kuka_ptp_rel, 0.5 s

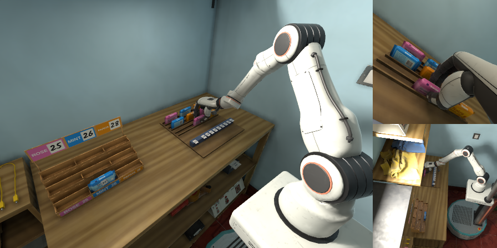R joints 22 42 103 -50 -32 44, 752 -153 879, 29 3 -96, 95 13 29, 19, tips 21 45 177, 34 85 179, 9 86 178, -14 57 92, -30 56 83. Torso joints 578. Base. Camera 56 459 1493, 65 -48 -59, -57 -82 4

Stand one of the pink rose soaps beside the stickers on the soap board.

PTP_REL {A1 0.66, A2 -3.51, A3 2.87, A4 -1.91, A5 0.00, A6 1.56}
GRIP(3.1)
SET_index({index_x -0.1, index_y -1.5, index_z 0.3})
SET_middle({middle_x -0.9, middle_y -2.3, middle_z -0.4})
SET_ring({ring_x 0.2, ring_y 1.0, ring_z -6.2})
SET_little({little_x -0.2, little_y 1.8, little_z -4.8})
